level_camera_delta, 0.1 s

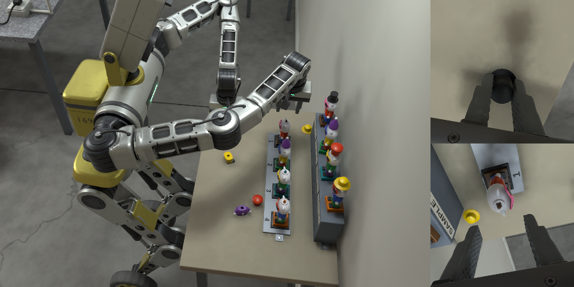R 230 934 953, 3 98 20, -99 0 15, 49. L 38 1091 1034, 0 100 1, -99 0 13, 22. Base. Camera 1110, 0 76 65, 100 0 0

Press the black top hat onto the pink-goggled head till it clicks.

R490474475500518500499 L503489499500500500479 B500500500
